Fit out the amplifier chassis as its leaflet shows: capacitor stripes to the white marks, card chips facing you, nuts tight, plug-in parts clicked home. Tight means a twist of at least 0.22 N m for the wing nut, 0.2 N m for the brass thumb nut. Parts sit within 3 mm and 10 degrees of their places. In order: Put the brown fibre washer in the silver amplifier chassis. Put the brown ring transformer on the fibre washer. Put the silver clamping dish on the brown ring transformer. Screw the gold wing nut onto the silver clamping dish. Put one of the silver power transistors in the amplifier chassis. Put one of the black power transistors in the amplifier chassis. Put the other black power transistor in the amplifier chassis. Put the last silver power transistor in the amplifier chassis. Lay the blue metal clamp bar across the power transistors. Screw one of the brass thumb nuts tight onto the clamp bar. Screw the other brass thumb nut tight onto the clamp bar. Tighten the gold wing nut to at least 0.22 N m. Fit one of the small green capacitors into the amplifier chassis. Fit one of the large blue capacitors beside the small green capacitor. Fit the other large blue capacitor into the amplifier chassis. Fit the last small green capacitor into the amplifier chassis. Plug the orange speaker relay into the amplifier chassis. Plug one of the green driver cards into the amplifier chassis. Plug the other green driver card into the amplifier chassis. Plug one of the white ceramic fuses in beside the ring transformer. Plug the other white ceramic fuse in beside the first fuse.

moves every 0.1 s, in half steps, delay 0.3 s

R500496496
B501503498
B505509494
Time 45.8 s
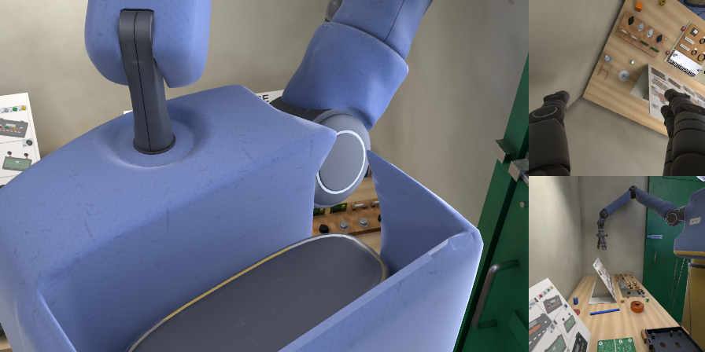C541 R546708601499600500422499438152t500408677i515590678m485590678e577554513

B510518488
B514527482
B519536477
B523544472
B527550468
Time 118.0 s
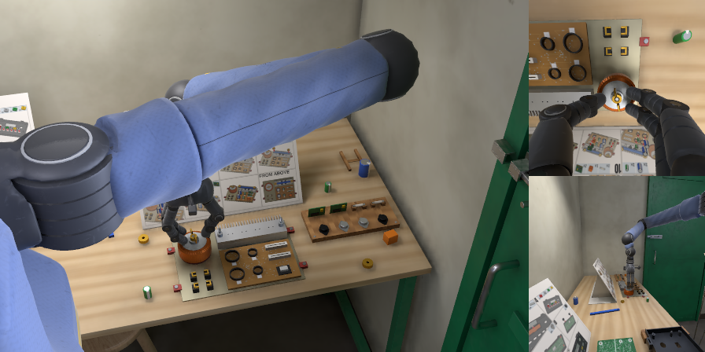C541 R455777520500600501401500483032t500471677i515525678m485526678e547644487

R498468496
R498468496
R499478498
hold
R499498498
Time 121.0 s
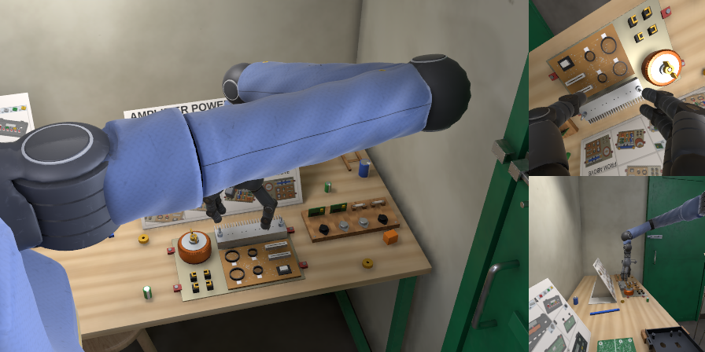C541 R487770527497600500407497535084t500440677i515546676m485547677e564642460

R585504517502540499500t500511493i500489494m500490493
R582504517501540502500t500512487i500491498m500490498
R584506516503540501500t500512483i500487499m500488499
R586508515503540501500t500511488i500494499m500493499
R584508516503540501500t500509494i500495500m500495500e506504474
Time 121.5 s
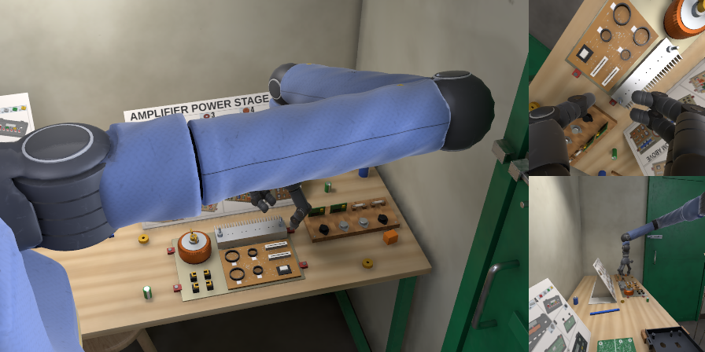C541 R510772532496600502425496566048t500457670i515528661m485529661e568641448

R582508517502540499500t500507499i500497500m500496500e505506479
R582512517502538499500t500506500e502504487
R579514516502536499500t500505500e501502493
R571518513502534499500t500507500
R559522511502528499500
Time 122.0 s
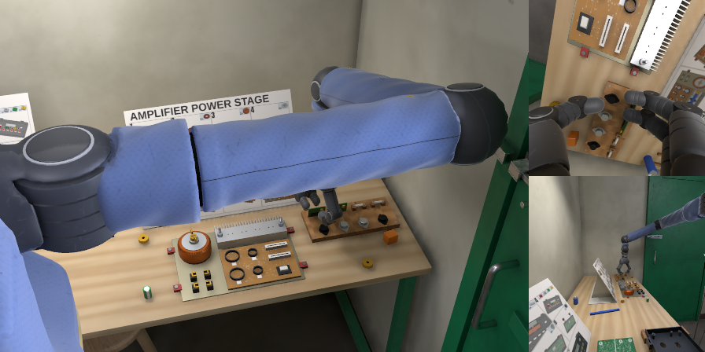C541 R532776537497600504454495589025t500472659i515519660m485519660e570641442

R542526506502520499500t500505500
R528528505504514498500t500501499i500498499m500499499
R513526502502508499500t500502500i500500501m500500501
R502518499t500501500i500499500m500499500
R498508496i500501500m500501500
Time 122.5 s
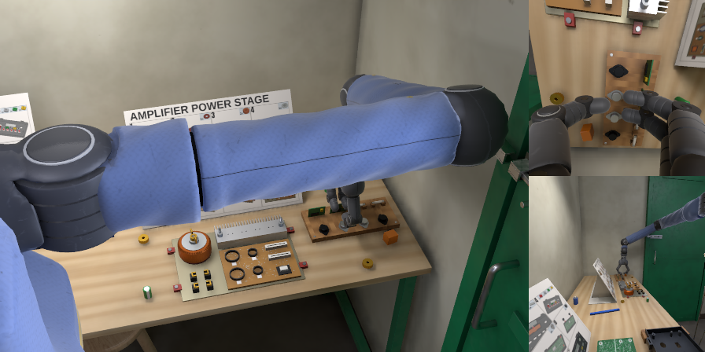C541 R546783540498600506475494597017t500479659i515518660m485518660e570642442

R500500496502500499500
hold
hold
hold
hold
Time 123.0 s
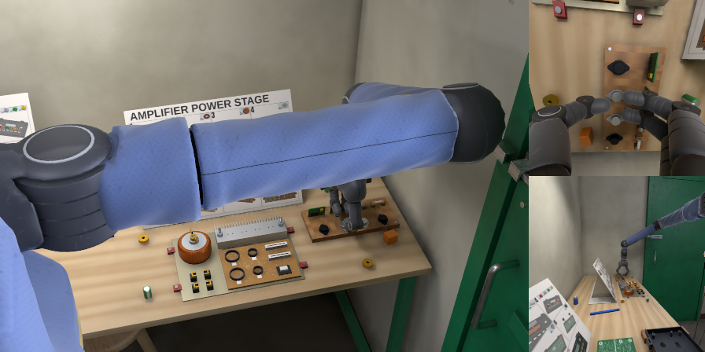C541 R547786540498600506476494597016t500480659i515518660m485519660e570642443

R496508497
R496520497501498502500
R496524497
R499518498
R498512496
R498508496
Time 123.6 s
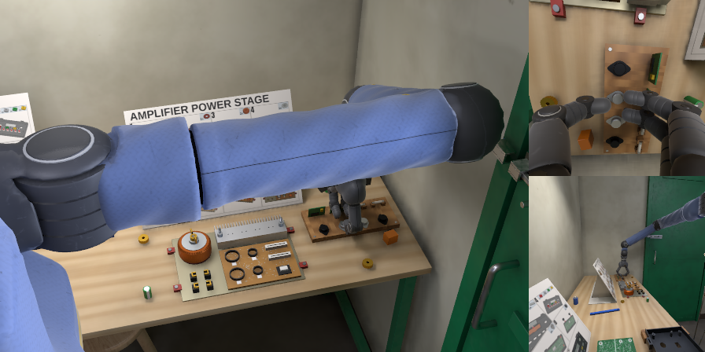C541 R547789540497600506476493597016t500480659i515518660m485519660e569642445

R496504497m500500501
hold
hold
hold
R499498498499502498500t500505500i500495500m500496500
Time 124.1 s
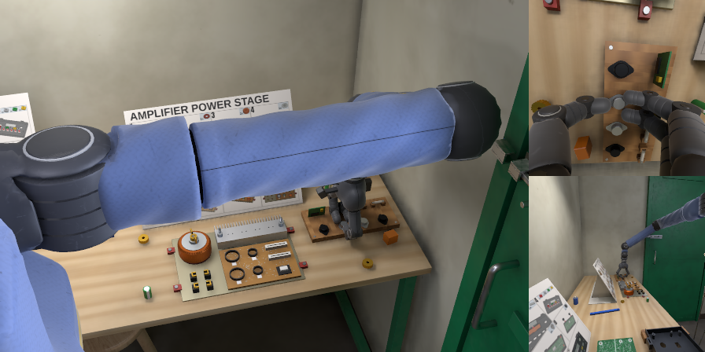C541 R547792540497600507476493597016t500480659i515518660m485517659e569643446

hold
Rm500495500
Rt500503500i500495500m500501500
Rt500500499i500499499m500499499
Rt500502498i500498498m500497498
R499498498t500504497i500497497m500495497
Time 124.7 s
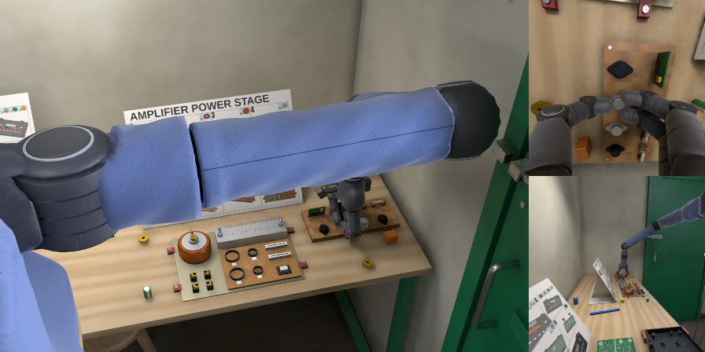C541 R547792540498600506476493597008t500484658i515514660m485515660e569643447

R499490498t500503499i500498499m500497499
R498480496t500502499
R495470496
R489466497
R467464493
R438464486
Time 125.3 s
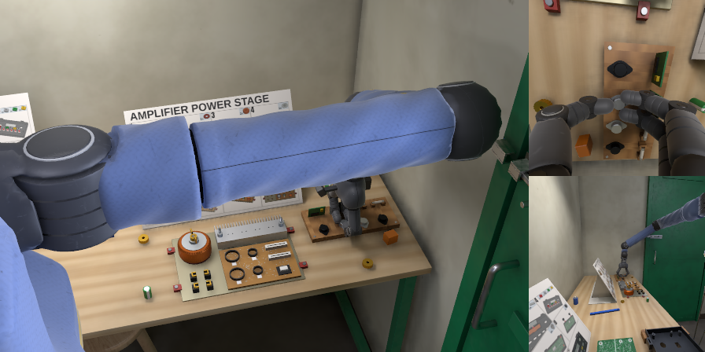C541 R546789540498600507476493597008t500484657i515514660m485514660e569642445

R407466480t500503499i500497498m500496498
R390468478
R377474476
R373476476t500504499i500496499
R371482477i500497499
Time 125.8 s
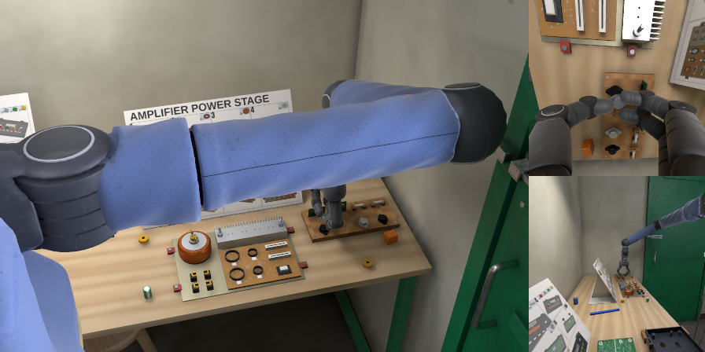C541 R529781537498600507476493597007t500484658i515514659m485514660e570642444

R370486480t500503498
R373496481t500503498e476502568
R377502483e469500576
R392512491501498502500t500504497i500496498m500496498e466500576
R414524493t500503499i500497499
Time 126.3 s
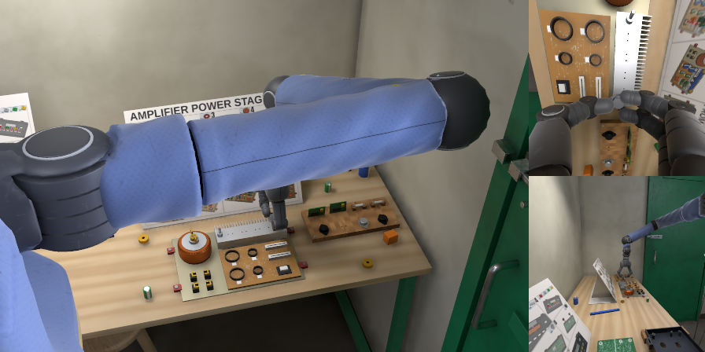C541 R496778531498600507477493597007t500484658i515514660m485514660e565643456

R445526496t500503498
R468524492
R485512494t500504498
hold
R499496498
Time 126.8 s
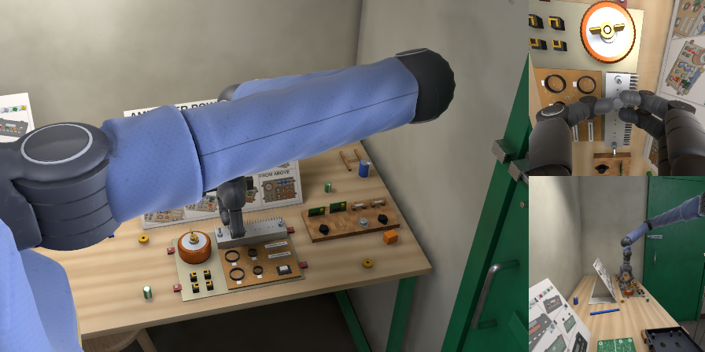C541 R477784530498600507476493597007t500484658i515513660m485514660e558644472

hold
hold
hold
R499504498499500498500
R499508498499502498500
R499510498
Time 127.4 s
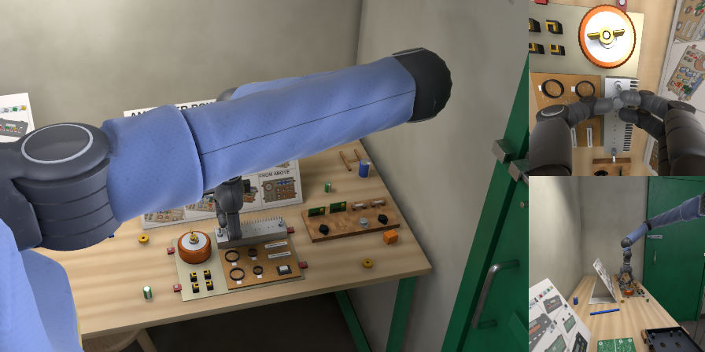C541 R476784530497600507476493597007t500484658i515513660m485514660e557644472

R498508496
R498504496
hold
Rt500505497i500496498
hold
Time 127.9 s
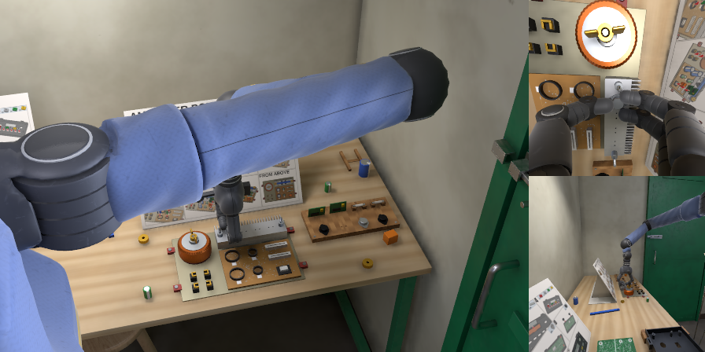C541 R476786530498600506477493597007t500484658i515513660m485514659e557645474

hold
hold
R498498496
hold
hold
R499498494i500497498m500497499
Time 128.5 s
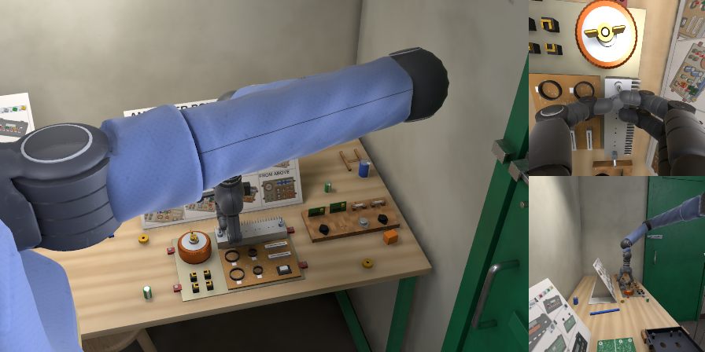C541 R476786530498600506477493597007t500484658i515513659m485513659e557645474

Rt500506497i500496498m500496499
R499500494
R498502496t500504498i500497498m500497499
hold
hold
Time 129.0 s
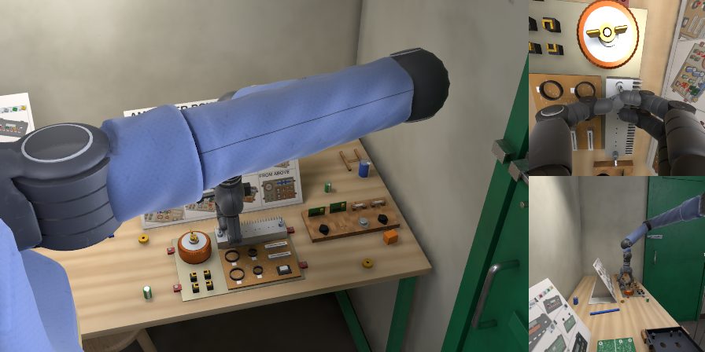C541 R476787529498600506477493597007t500484658i515514660m485514660e557645473

Ri500497499
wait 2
R499502498499504498500
R499506498499508498500m500496498
R499506498500508500500t500505497i500496499
R499504498i500497500m500495498
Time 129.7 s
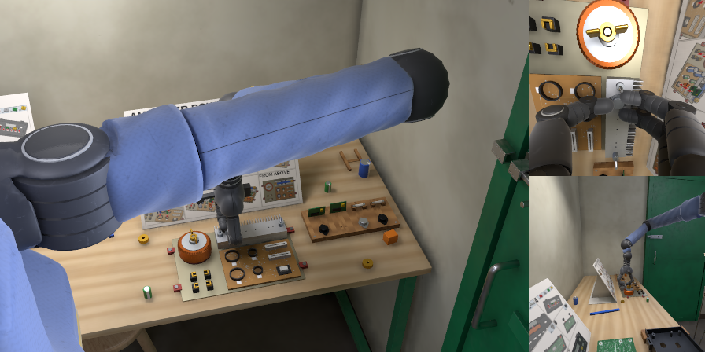C541 R476787529498600506477493597007t500484658i515514659m485514660e556645474

hold
Ri500498501
Rt500504498i500499501m500496498
Rt500501500i500500501m500498499
R498502496499502498500t500499500i500501500m500501500
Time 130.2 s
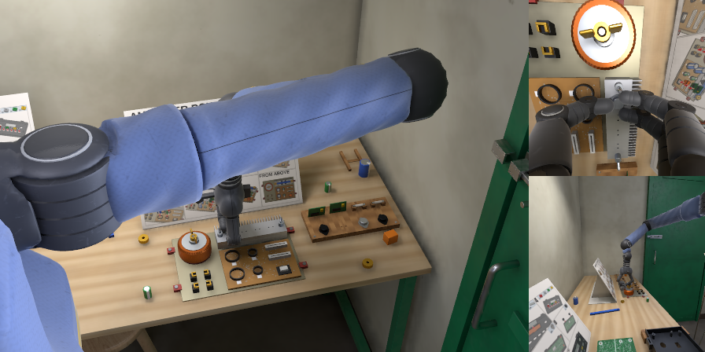C541 R476788530498600506481494598006t500484658i515512657m485514661e556645474

Rt500497500i500503500m500502500
R498498496t500496500i500504501m500503500
R501484497502498499500t500497500m500503500
R506466499t500499500
R528454501500498500500i500502501m500502499
